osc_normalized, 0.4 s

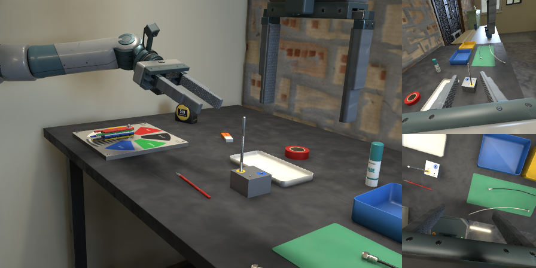R 625 -201 229, 0 0 -100, 0 -100 0, 128. L 702 97 166, 17 -92 -35, -98 -19 1, 60. Camera 131 -545 343, 63 73 -27, 76 -65 4

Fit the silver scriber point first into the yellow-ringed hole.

[0.000, 0.001, 0.000, 0.000, 0.000, 0.000, -1.00, 0.000, 0.001, 0.000, 0.000, 0.000, 0.000, 0.07]
